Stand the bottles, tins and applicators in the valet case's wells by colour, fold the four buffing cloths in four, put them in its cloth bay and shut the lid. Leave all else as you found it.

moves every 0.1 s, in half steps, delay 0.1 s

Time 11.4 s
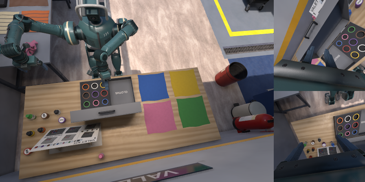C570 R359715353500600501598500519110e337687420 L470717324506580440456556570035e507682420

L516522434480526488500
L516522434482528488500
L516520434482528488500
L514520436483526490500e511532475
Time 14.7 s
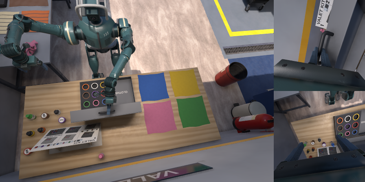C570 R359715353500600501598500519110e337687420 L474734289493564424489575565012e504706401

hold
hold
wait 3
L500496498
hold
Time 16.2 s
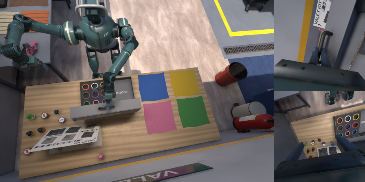C570 R359715353500600501598500519110e337687420 L473732300495566425488574566012e509695408

L485484576504498502500
L483488579504496502500
L483492579504496502500e523464542
L483496579e521468540
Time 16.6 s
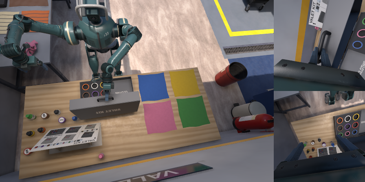C570 R359715353500600501598500519110e337687420 L470731316498569428488572569012e514686418

L481502577504498503500e515468541
L481506577504498502500
L481512577504498502500
L481516577504498502500
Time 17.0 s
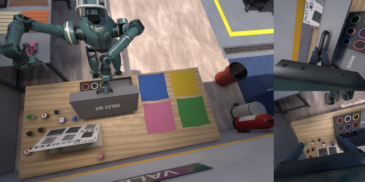C570 R359715353500600501598500519110e337687420 L467733331499571429487570570012e516679426

L481522575506498501500e517490520
L482524569506498501500e516496512
L483524558506498503500e508494513
L486516536
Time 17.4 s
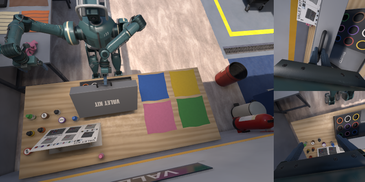C570 R359715353500600501598500519110e337687420 L465738345501573432487567573012e519677431

hold
hold
hold
L490510519502500502500
L486522538e506502499
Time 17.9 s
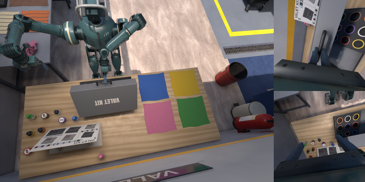C570 R359715353500600501598500519110e337687420 L465739347501574433486567573012e518676432

L482534552504498502500e509506495
L481542559506498501500
L479550559506498503500
L481554557506498503500
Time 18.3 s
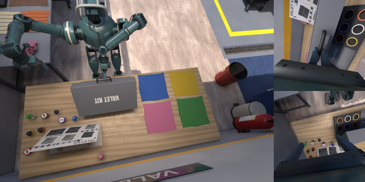C570 R359715353500600501598500519110e337687420 L463746359504576435486565575012e519675433

L480558555506500503500
L480560551506498501500
L479564547506498501500
L481566543506498501500e464502482
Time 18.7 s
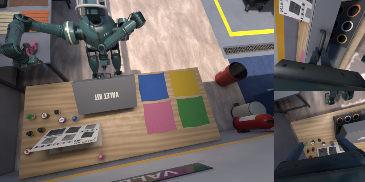C570 R359715354500600501598500519110e337687420 L461757371506578437486563576012e514674432

L481570541506500503500e461508478
L480572535506500503500e458512473
L481574530506500503500
L483572526506498501500
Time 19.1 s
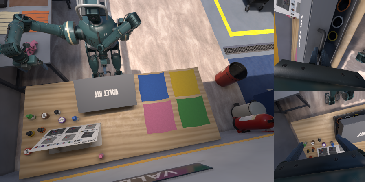C570 R359715354500600500598500519110e337687420 L459770380507580440485560579012e507675428

L484572520506498501500
L484568516506500501500
L485560510504500502500e459534463
L487554506504500502500e464530468
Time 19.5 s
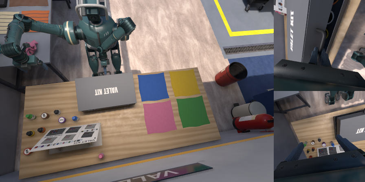C570 R359715354500600500598500519110e337687420 L458784386508582444485557581012e498680421

L488542501
L490532497
L491518495
L491506493500500500500
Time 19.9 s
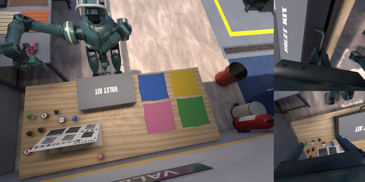C570 R359715354500600501598500519110e337687420 L457792388509583445484555582012e495684417

L491502491
hold
hold
L493500493500500500524
L494496497
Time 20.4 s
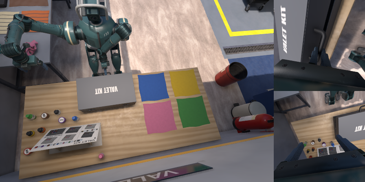C570 R359715354500600501598500519110e337687420 L457792389509583446484555582012e495684417

hold
hold
hold
L500500502
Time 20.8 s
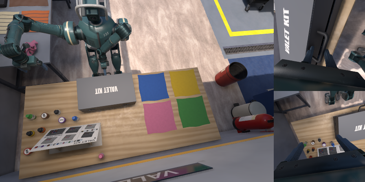C570 R359715353500600501598500519110e337687420 L457792388509583445484555582036e495684417

L499490508
L498478514
L496464521
L493454523e514470535
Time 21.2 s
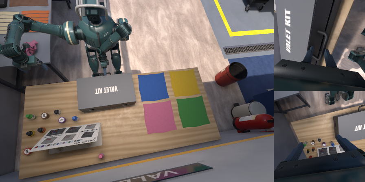C570 R359715353500600501598500519110e337687420 L456789390509583446484555582036e496681420

L490448519e517470538
L488448514e518474534
L489458509e515482524
L493472505e510488517
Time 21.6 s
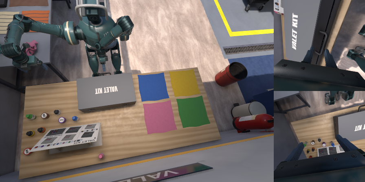C570 R359715353500600501598500519110e337687420 L454778394509583445484555582036e500676427

L496488502
hold
L500500500
hold
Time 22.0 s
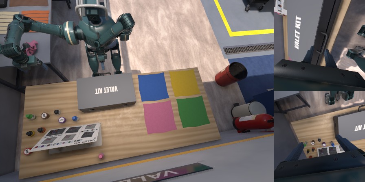C570 R359715353500600501598500519110e337687420 L453775394509583445484555582036e500675428

hold
B501500504
B502500511
B503500519
B504500527
